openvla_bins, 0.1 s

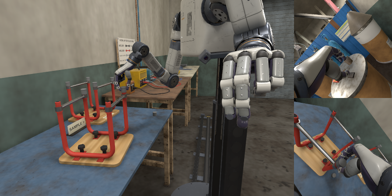R -127 -53 958, 4 97 25, -99 7 -9, 22, tips 15 27 124, 24 64 125, 6 64 125, -10 43 57, -22 42 52. L 139 25 267, -16 94 -31, 53 34 77, 40, tips 15 -19 124, 23 -74 126, 6 -75 125, -10 -40 66, -21 -39 60. Base. Camera 1201, -4 -97 -25

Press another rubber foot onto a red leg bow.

128 132 129 128 128 128 17 128 128 128 128 127 128 128 128 128 128 128 128 128 128 128 128 128 128 128 128 128 108 128 128 128 128 128 128 128 128 128 128 128 128 128 128 128 128 128 128
